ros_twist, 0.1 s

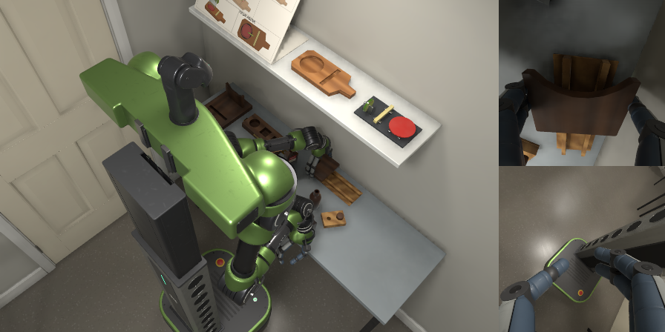R 200 -245 90, -65 -8 -75, -63 61 48, 32, tips 0 -25 145, 12 24 146, -12 24 147. L 631 -33 43, 0 -16 -99, 100 1 0, 115, tips 0 65 147, 12 -67 148, -12 -67 148. Base. Camera -297 -569 1617, 37 40 -84, 73 -69 0

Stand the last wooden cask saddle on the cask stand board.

right_twist: {linear: {x: 0.000, y: 0.000, z: 0.000}, angular: {x: 0.00, y: 0.00, z: 0.00}}
right_gripper: {position: 0.032}
right_thumb: {thumb_x: 0.000, thumb_y: 0.000, thumb_z: 0.000}
right_index: {index_x: 0.000, index_y: 0.000, index_z: 0.000}
right_middle: {middle_x: 0.000, middle_y: 0.000, middle_z: 0.000}
left_twist: {linear: {x: -0.039, y: 0.069, z: 0.130}, angular: {x: -0.73, y: 0.47, z: 0.70}}
left_gripper: {position: 0.101}
left_thumb: {thumb_x: 0.000, thumb_y: 0.000, thumb_z: 0.000}
left_index: {index_x: 0.000, index_y: 0.000, index_z: 0.000}
left_middle: {middle_x: 0.000, middle_y: 0.000, middle_z: 0.000}
cmd_vel: {linear: {x: 0.000, y: 0.000}, angular: {z: 0.00}}
